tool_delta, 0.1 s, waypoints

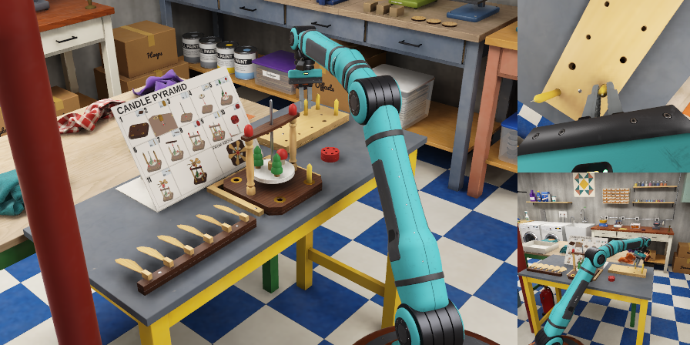R 137 843 1994, 1 94 -35, -100 0 -4, 13. Base. Camera 904, -1 48 88, 100 3 0

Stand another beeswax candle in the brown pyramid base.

R508500483500500500488 B500500500
